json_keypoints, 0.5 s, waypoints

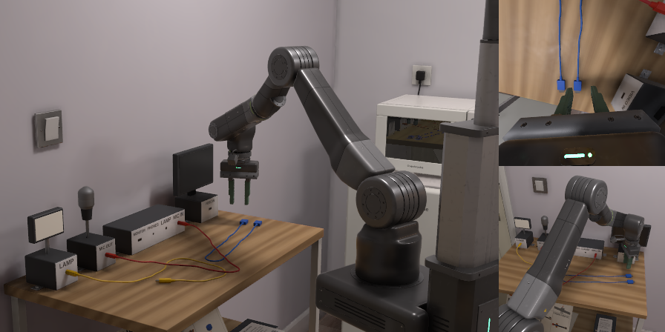R 699 -57 78, 0 0 -100, 72 69 0, 34. Base. Camera -969 1213 667, 77 -60 -22, -61 -79 1
{"arm": {"points": [699.2, -57.4, 198.3, 679.6, -75.7, 78.3, 718.4, -38.5, 78.3]}, "base": [0.0, 0.0, 0.000]}

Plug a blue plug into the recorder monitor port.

{"arm": {"points": [698.3, -75.7, 198.5, 676.5, -91.8, 78.5, 719.6, -59.6, 78.5]}, "base": [0.1, 0.0, 0.000]}
